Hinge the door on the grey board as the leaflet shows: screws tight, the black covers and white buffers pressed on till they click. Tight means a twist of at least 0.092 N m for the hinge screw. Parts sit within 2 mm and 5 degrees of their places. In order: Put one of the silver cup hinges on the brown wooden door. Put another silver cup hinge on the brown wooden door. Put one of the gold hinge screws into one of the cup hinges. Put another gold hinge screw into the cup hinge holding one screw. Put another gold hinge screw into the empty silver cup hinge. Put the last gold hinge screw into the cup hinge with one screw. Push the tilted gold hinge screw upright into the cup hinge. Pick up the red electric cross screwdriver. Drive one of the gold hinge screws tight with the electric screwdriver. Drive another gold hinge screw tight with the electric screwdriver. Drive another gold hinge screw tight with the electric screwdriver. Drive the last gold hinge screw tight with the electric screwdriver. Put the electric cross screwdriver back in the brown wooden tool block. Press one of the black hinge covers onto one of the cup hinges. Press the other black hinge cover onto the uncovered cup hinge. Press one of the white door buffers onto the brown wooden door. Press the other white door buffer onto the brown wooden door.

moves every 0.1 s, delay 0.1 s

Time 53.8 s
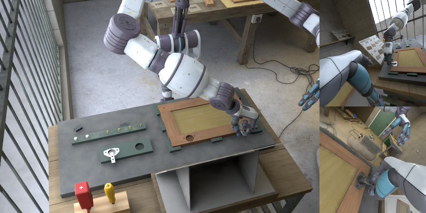C547 R591756447506598483599497516010t521538652i523581654m509556579e466655483 L657726469458590493559533574119t521514652i530370654m506370654e690703599

R500498500t501496501i500501501
R500495500m500499505
R500491500m500497506
R500488500m500498505
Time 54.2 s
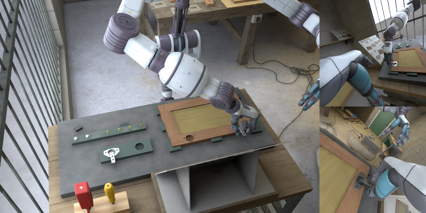C547 R591754447506598483599497516013t521534653i523582655m509554587e466654483 L657726468458590493559533574119t521514652i530370654m506370654e690703599

R500484500m500500506
R500481500m500500503e497488500
R500483500m500501502e498488500
R500488500m500501501e498492501
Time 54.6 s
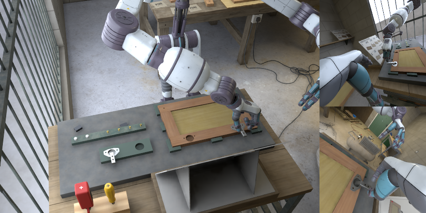C547 R591747447506598483599497516013t521534653i523582655m509553592e464650483 L657726469458590493559533574119t521514652i530370654m506370654e690703599

R500494500e499497501
Re499499500
hold
hold
